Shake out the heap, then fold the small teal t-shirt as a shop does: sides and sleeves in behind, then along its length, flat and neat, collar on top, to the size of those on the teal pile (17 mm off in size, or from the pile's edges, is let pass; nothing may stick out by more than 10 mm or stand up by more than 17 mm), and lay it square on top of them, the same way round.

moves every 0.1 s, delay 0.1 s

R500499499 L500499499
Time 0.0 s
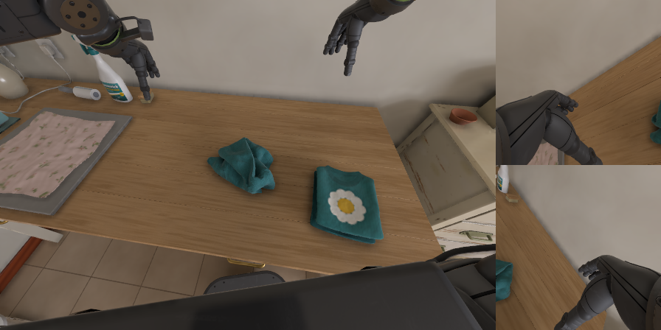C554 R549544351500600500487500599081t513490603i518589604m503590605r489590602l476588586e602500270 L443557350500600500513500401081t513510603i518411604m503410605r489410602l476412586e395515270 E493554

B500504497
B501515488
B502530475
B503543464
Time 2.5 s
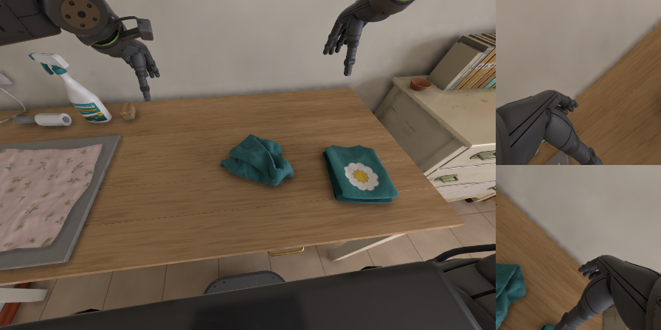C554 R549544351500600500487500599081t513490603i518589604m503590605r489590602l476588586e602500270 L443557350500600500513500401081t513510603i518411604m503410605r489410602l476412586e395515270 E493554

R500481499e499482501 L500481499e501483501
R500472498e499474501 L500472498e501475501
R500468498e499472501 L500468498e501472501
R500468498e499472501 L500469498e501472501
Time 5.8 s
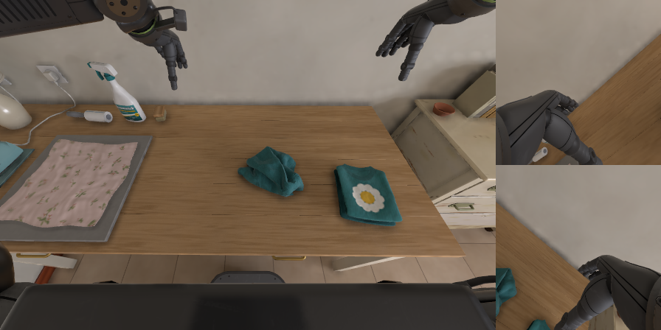C555 R576543342497600500504500600081t513490603i518589604m503590605r489590602l476588586e611503251 L459557356500600500500500400081t513510603i518411604m503410605r489410602l476412586e401514283 E500554

R565523477499504510500e528536466
R559534476499501512500e529545468
R548546477499498515500e528554473
R532557481498494516500e525560483
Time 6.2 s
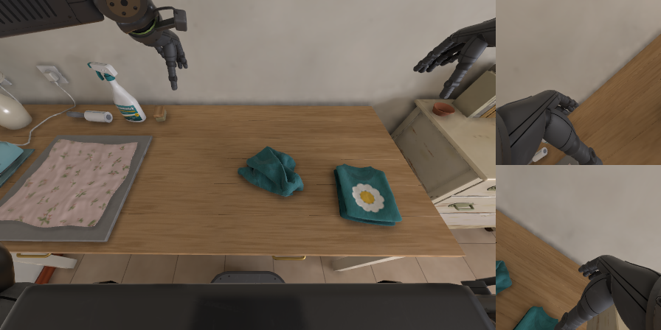C554 R597550335486599500509501600081t513490603i518589604m503590605r489590602l476588586e621514239 L459557356500600500500500400081t513510603i518411604m503410605r489410602l476412586e400515283 E500554

R511565488498488517500e521566494
R488570496499483517500e516569508 L499500499
R464570505501477517500e511570520
R443566513502473515500e504568535 Le501501501
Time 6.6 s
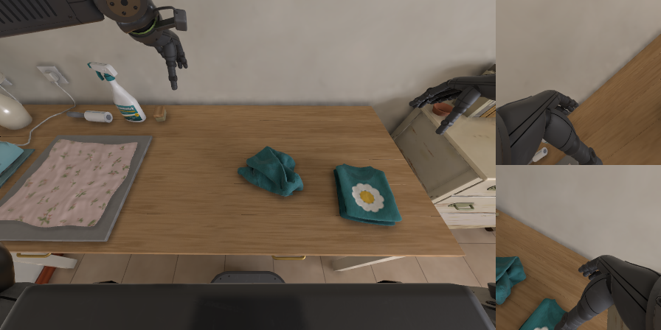C554 R603570331467594496498503600081t513490603i518589604m503590605r489590602l476588586e628535235 L459556356500600500500500400081t513510603i518411604m503410605r489410602l476412586e400515283 E500554

R427561520504470513500e497561548
R415554526506468509500e488553560
R409550528508468504500e481539566
R408546528510469499500e474526571
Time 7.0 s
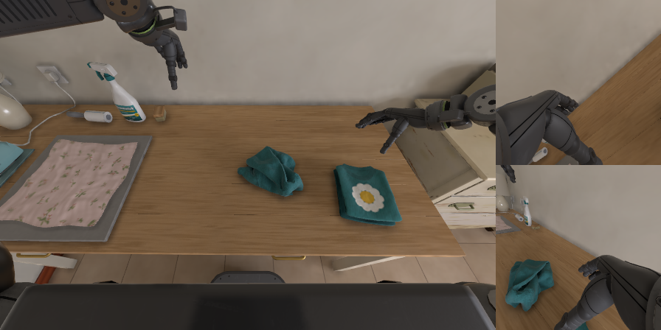C554 R585589335455589488470498595081t513490603i518589604m503590605r489590602l476588586e628556249 L459556356500600500500500400081t513510603i518411604m503410605r489410602l476412586e400515283 E500554

R412541526512470495500e469515570
R418536522513471491500e466502567
R428531518514472488500e463493563
R439527514514474485500e464485554
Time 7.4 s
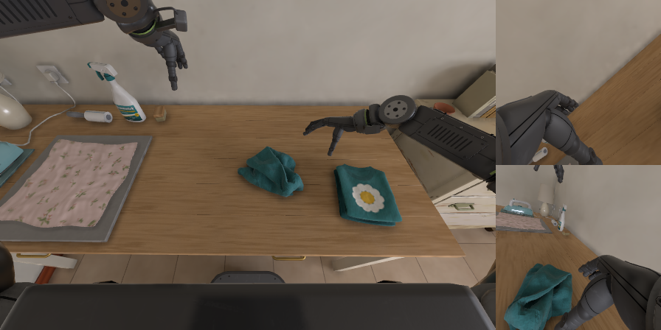C555 R553606345463591482435488575081t513490603i518589604m503590605r489590602l476588586e619563271 L459557356500600500500500400081t513510603i518411604m503410605r489410602l476412586e400515283 E500554

R452523512514477484500e464480548
R463518510513480484500e467480539
R474514510512483485500e471479531
R482510509511486487500e476481523
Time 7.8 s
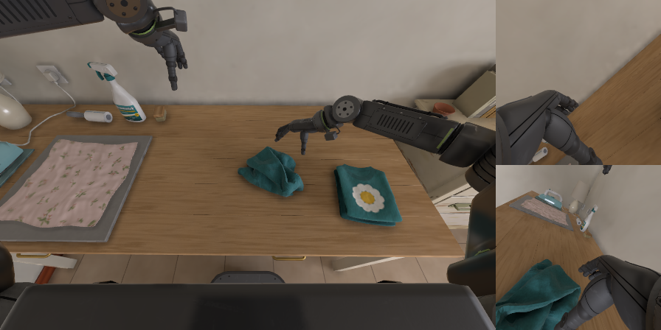C555 R535615350484598489415492551081t513490603i518589604m503590605r489590602l476588586e608557288 L459557356500600500500500400081t513510603i518411604m503410605r489410602l476412586e401515283 E500554

R489507507509489489500e480483518
R493503505506492493500e485488513
hold
R499500500502498498500
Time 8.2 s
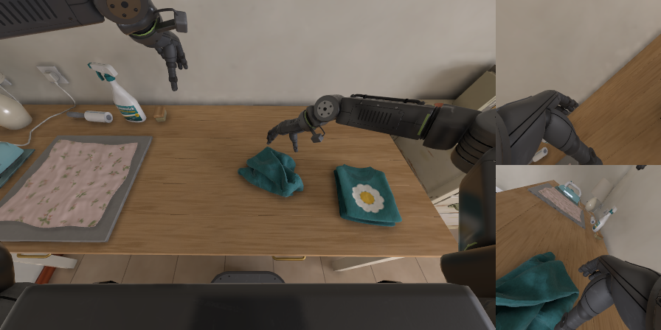C555 R531618353497600498408498539081t513490603i518589604m503590605r489590602l476588586e601552294 L459557356500600500500500400081t513510603i518411604m503410605r489410602l476412586e400515283 E500554

hold
hold
hold
hold
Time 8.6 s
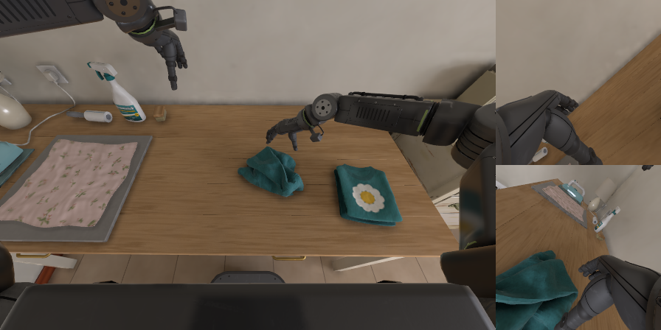C555 R531618354500600500407500536081t513490603i518589604m503590605r489590602l476588586e600550295 L459556356500600500500500400081t513510603i518411604m503410605r489410602l476412586e400515283 E500554

hold
R500499498
hold
hold
R500499498
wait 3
R499505499500497500500t500505501i500495501m500494500r500495500l500496502
R498512499500494500500t500511501i500489501m500489500r500489500l500492504
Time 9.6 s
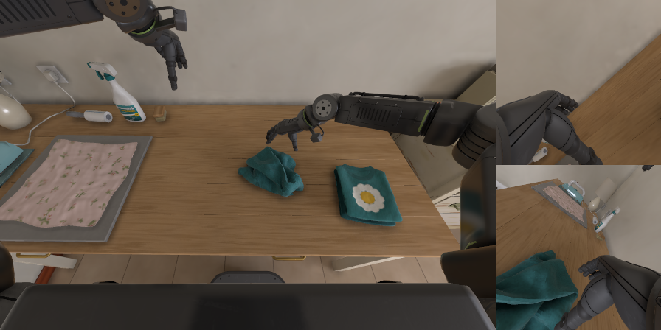C555 R531618354500600500407500536081t513490603i518589604m503590605r489590602l476588586e600550295 L459556356500600500500500400081t513510603i518411604m503410605r489410602l476412586e400515283 E500554

R496521498500491500500t500508501i500488501m500488500r500488500l500492504
R495526498500489500500t500505500i500496500m500495500r500495500l500494503
R494530498500487500500t500503500m500501500r500496500l501499501
R494532498500485500500t500510501i500496500m500498500r500498500l501498501
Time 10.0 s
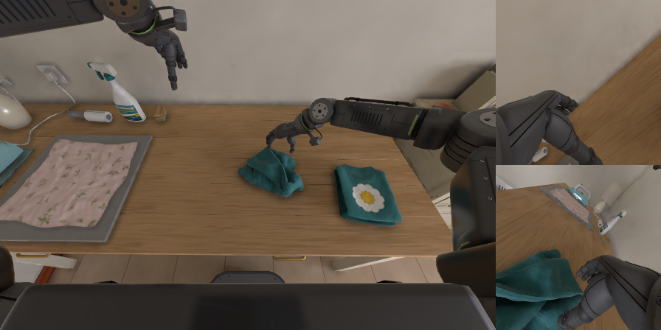C555 R530624354500600500404500528066t513499605i518577606m503578605r490578602l476579590e598555296 L459556356500600500500500400081t513510603i518411604m503410605r489410602l476412586e400515283 E500554

R495532498500485500500t500502500i500499500
R495531498500486500500t500507500i500497500
R495527498500488500500t501518498i500491500m500495499e482520506
R496522498500490500500t500502500i500499500m500498500e484515505
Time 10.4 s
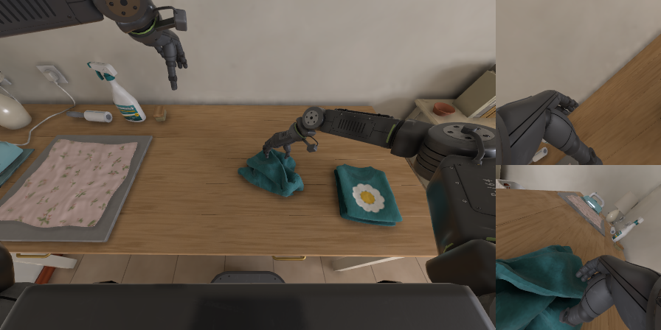C555 R528633353500600500401500513059t513505605i518576606m503576605r490576602l477577591e593564298 L459556356500600500500500400081t513510603i518411604m503410605r489410602l476412586e401515283 E500554

R497513498t500492500i500503500m500501501
Rm500502501
Rm500501500
hold
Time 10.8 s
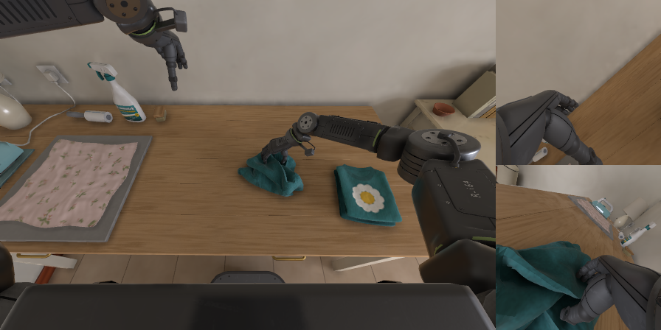C555 R527641353500600499400500503057t513506605i518575606m503575606r490576602l477577591e590568299 L459557356500600500500500400081t513510603i518411604m503410605r489410602l476412586e401515283 E500554

hold
Rm500499500r500499500l500499500
Rt500503500i500497500m500495500r500495500l500495501
Rl500495501
Rt500503500i500497500m500495500r500495500l500494500
Rt500503500i500497500m500495500r500495500l500495500
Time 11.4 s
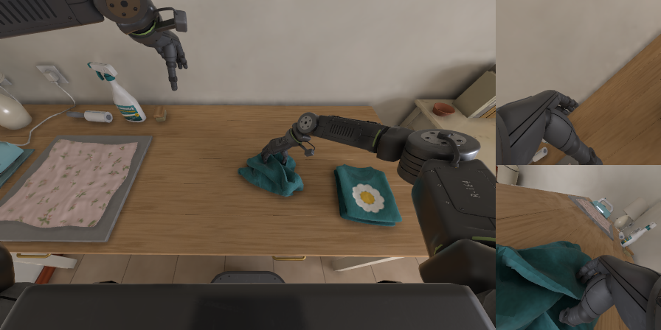C555 R527641353500600499400500503054t513505605i518573606m503572605r490572602l477573592e590568300 L459557356500600500500500400081t513510603i518411604m503410605r489410602l476412586e400515283 E500554

Rt500503500i500497500m500495500r500495500l500496500
Rt500503500i500496500m500495500r500495500l500495500
Rt500503500m500495500r500495500
Rt500504500i500496500m500495500r500495500l500496500
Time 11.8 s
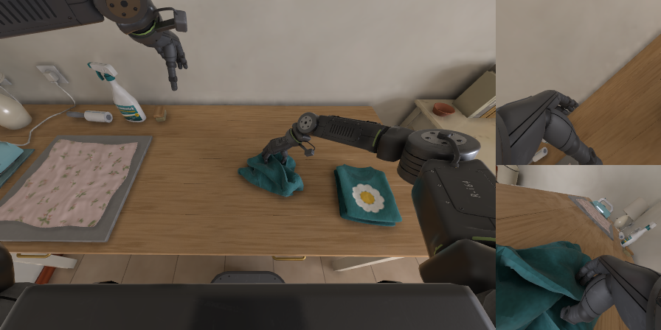C555 R527641353500600500400500503047t513508605i518570606m503567605r490567602l477567592e590568300 L459557356500600500500500400081t513510603i518411604m503410605r489410602l476412586e400515283 E500554

Rt500504500i500495500m500495500r500495500l500495500
Rt500504500i500495500m500494500r500495500
Rt500505500i500494500m500494500r500495500l500495500
Rt500505500i500493500m500494500r500495500l500495500
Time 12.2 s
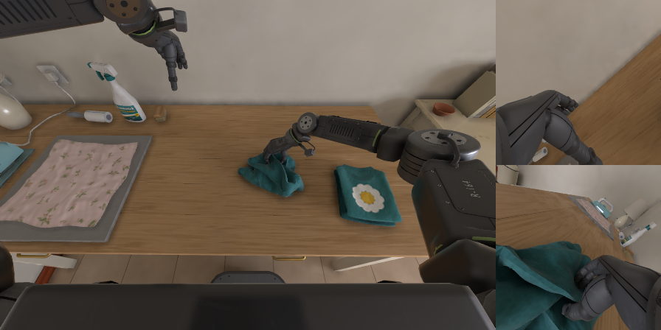C555 R527641353500600500400500503036t513513605i517564606m503559606r490560602l477561592e590568300 L459557356500600500500500400081t513510603i518411604m503410605r489410602l476412586e400515283 E500554

Rt500505500i500493500m500494500r500495500l500495500
Rt500506500i500493500m500494500r500495500l500495500
Rt500506500i500493500m500494500r500495500l500495500
Rt499506499i500493499m500494499r500495500l500495500
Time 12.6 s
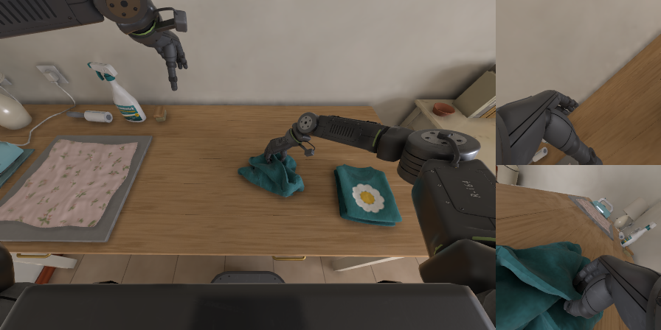C555 R527641353500600500400500503022t513519605i517556606m504552606r490554602l477554592e590568300 L459557356500600500500500400081t513510603i518411604m503410605r489410602l476412586e400515283 E500554

Rt499506499i500492499m500494499r500495500l500495500
Rt500506500i500493500m500494500r500494500l500495500
Ri500495500m500495500r500494500l500495500
Rt500504500i500494500m500495500r500494500l500495500
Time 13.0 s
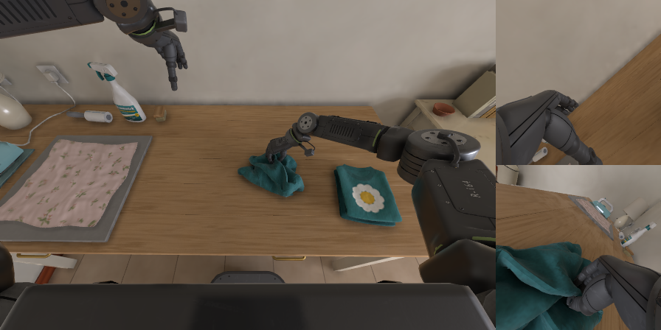C555 R527641353500600500400500503009t512525604i518549605m503546605r490548602l477549592e590568300 L459557356500600500500500400081t513510603i518411604m503410605r489410602l476412586e400515283 E500554

Rt500506500i500493499m500494500r500494500l500494500
Rt500507499i500493498r500495500l500495500
Rt500508499i500494498m500496499
Rt501515496i499493498m501494497
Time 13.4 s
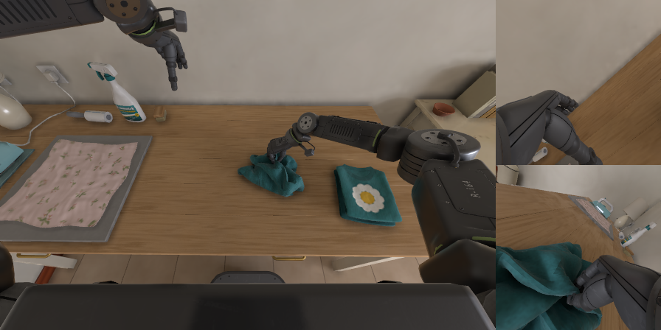C555 R527641353500600500400500503002t512527606i518543606m503541607r489540603l476541592e590568300 L459557356500600500500500400081t513510603i518411604m503410605r489410602l476412586e400515283 E500554

Rt503529488i498487494m501491494
Rt506540478i497479489m502487492
Rt506540477i497478488
hold
